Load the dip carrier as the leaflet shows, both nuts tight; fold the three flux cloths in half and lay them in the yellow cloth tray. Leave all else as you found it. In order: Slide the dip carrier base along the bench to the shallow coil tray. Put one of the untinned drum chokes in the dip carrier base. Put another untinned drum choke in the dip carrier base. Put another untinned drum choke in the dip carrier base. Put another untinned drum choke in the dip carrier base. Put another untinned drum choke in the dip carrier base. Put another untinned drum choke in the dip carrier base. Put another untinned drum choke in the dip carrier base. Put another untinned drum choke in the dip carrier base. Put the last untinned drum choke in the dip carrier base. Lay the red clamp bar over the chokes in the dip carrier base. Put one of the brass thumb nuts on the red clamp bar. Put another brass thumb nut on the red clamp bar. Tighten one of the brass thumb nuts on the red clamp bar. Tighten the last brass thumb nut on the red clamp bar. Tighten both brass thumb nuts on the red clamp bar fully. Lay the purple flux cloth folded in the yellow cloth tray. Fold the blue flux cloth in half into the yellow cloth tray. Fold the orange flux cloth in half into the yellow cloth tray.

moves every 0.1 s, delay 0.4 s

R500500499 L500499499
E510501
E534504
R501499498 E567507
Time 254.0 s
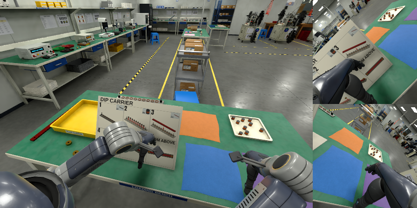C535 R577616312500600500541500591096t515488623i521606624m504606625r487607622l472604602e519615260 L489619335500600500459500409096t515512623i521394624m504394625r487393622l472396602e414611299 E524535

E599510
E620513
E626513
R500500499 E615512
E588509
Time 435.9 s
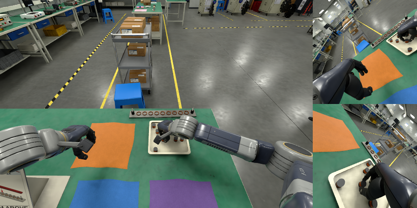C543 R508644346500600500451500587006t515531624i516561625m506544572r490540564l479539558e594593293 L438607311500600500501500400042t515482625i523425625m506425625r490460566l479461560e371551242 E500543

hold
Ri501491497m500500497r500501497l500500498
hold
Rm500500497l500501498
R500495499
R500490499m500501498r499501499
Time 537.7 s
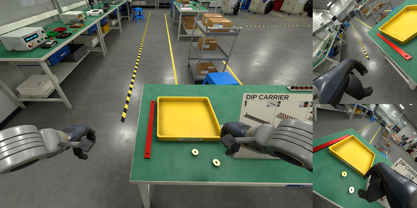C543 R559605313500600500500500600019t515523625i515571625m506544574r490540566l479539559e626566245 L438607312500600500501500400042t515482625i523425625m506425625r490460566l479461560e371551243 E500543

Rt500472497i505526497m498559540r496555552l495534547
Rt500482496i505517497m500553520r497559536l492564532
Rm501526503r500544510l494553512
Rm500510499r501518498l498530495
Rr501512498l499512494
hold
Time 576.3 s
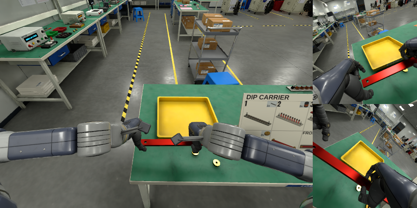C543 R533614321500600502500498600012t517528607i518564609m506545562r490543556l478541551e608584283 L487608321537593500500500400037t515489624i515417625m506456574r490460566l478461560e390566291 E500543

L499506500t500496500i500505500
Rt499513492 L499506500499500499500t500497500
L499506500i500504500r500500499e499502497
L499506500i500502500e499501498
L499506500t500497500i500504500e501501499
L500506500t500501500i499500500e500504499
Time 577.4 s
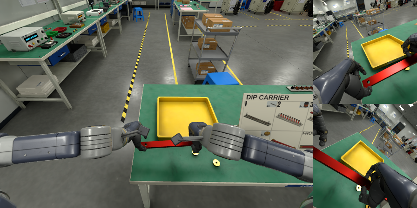C543 R533615321500600502500498600012t516528607i518564609m506545562r490543556l478541551e608584283 L487613322537593499500500400023t515481624i515428625m506457574r490460566l478461560e389569289 E500543

Lt500495500
L500499499501500501500t500495500i500505500
Lt500501500i500506500
Li500506500
Li500506500
Li501506500
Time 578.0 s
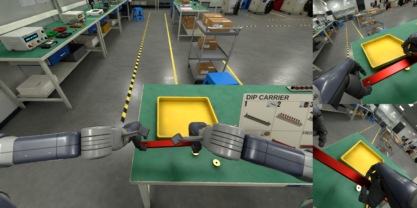C543 R533615321500600501500498600012t516528607i518564609m506545562r490543556l478541551e608584283 L487614322537593500500500400019t515478624i515430626m506457574r490460566l478461560e389570289 E500543

Li501506500
Li501506500
Li500506500
hold
Lt500492499i500505498r500500499
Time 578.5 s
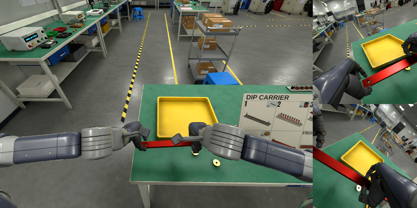C543 R533615321500600501500499600012t516528607i518564609m506545562r490543556l478541551e608584283 L487614322537593500500500400017t515480625i516438626m506457574r490460566l478461560e389570290 E500543

Lt501486498i502508497m500500497r500500497l501500498
Lt501485497i502509496
Li501508497m500500497r500500497l501500497
Lt500494499i501506498m500500497r500500497
Lt500495499i501504499m500500497r500500497l500500498
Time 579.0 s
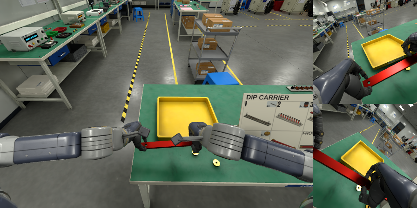C543 R533615321500600501500499600012t516528607i518564609m506545562r490543556l478541551e608584283 L487614322537593500500500400012t515478624i516445625m506457574r490460566l478461560e389570290 E500543

Li501503499m500500497r500500497l500500498
Lm500500497r500500497l500500498
Lt499505502i498495503m500500506r500500505l500500504
Lt499500501i498495502m500500506r500500505l500500504
Lt499501502i498494503m500500506r500499505l500500504
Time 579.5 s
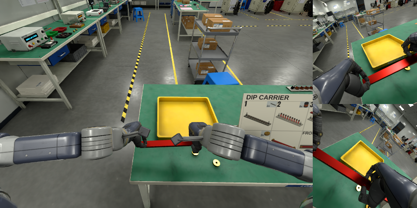C543 R533615321500600502500498600012t517528607i518564609m506545562r490543556l478541551e608584283 L487614322537593500500500400000t516466622i518454622m506456568r490460561l479461555e389570290 E500543

Li500499501r500500502
Lt500503501i499495502
L500499498500500499500t500512501i499483502
Lt500520500i498471500
Lt500519500i499474500
L500500499t500512499i499479497
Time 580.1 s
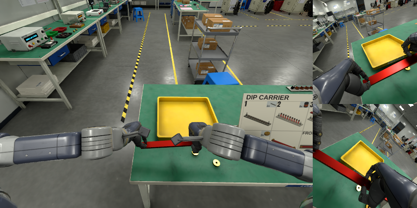C543 R533615321500600501500499600012t517528607i518564609m506545562r490543556l478541551e608584283 L487614322537593500500500400001t515468625i516447626m506457574r491460565l479461559e389570290 E500543

Li500492498
hold
Lt500501500
hold
hold
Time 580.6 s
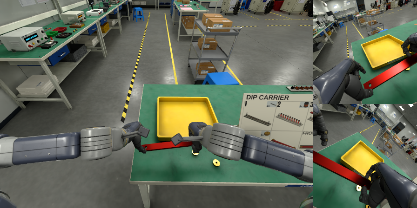C543 R533615321500600501500499600011t515528607i518564609m506545562r490543556l478541551e608584283 L487613322537593500500500400036t515489625i515418627m506457574r491460566l479461559e389570289 E500543

hold
hold
hold
hold
hold
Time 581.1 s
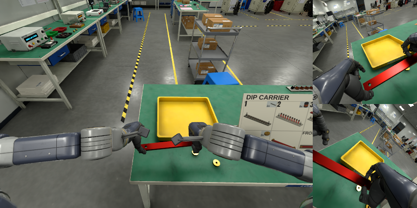C543 R533615321500600501500499600011t515528607i518564609m506545562r490543556l478541551e609584283 L487614322537593500500500400039t515491625i515416626m506457574r491460566l479461559e389570289 E500543

hold
Rt501512493i503482489
hold
hold
Rt499513493i494484490
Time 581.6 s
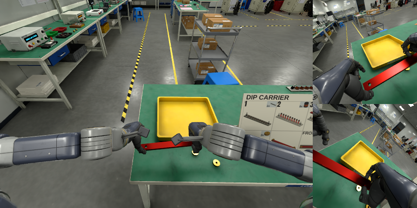C543 R533615321500600501500499600011t515528607i518564609m506545562r490543556l478541551e608584283 L487614322537593500500500400039t515491625i515416626m506457574r491460566l479461559e389570289 E500543

Lt501496500
Rt502512493i495483489
Lt500499500
hold
Lt500503500i500498500
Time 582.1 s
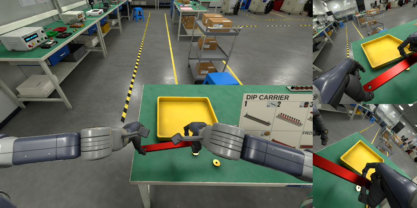C543 R533615321500600502501498600011t516528607i526563610m506545562r490543556l478541551e608584283 L487614321537593500500500400042t515493625i515416626m506457574r491460566l479461559e389570289 E500543

L501500497t500505500i500494500
L501500495t500505500
Rt504512493 L501501494
L501502494
L501503496
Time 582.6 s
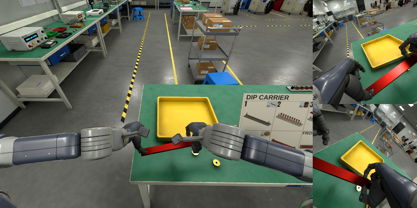C543 R533615321500600501500499600011t515528607i524563609m506545562r490543556l478541551e608584283 L487614322537593500500500400040t515491625i515416626m506457574r491460566l479461559e389570289 E500543

L500504498500499501500
L500505499
L500505499500500500500
L500503499
Rt504512493
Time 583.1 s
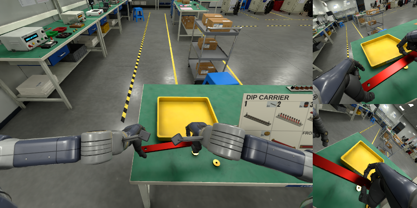C543 R533615321500600502500498600011t516528607i524563609m506545562r490543556l478541551e608584283 L487615320537593500500500400047t515496625i515410626m506457574r491460566l479461559e389571290 E500543

L500500499
hold
Lt500499500i500501500
Rt505512493 Lt500496500i500504500
L500499500
